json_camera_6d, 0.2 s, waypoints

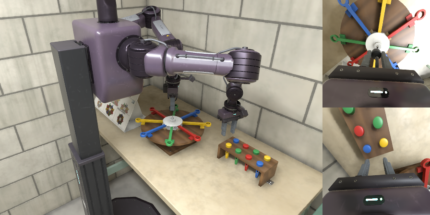R 310 112 1099, 1 88 48, -92 19 -33, 40. L 55 -6 1152, 0 88 48, -7 48 -88, 29. Base. Camera 743, -1 -88 -47
{"right": {"position": [0.310, 0.112, 1.099], "rotation": [0.384, 0.439, -0.812, -0.923, 0.192, -0.332], "gripper": 0.040}, "left": {"position": [0.055, -0.006, 1.152], "rotation": [0.997, 0.032, -0.065, -0.072, 0.477, -0.876], "gripper": 0.029}, "base": [0.000, 0.000, 0.000]}

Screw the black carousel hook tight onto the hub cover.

{"right": {"position": [0.311, 0.112, 1.099], "rotation": [0.384, 0.437, -0.813, -0.923, 0.193, -0.332], "gripper": 0.040}, "left": {"position": [0.057, 0.000, 1.149], "rotation": [0.999, 0.011, -0.038, -0.039, 0.475, -0.879], "gripper": 0.000}, "base": [0.000, 0.000, 0.000]}
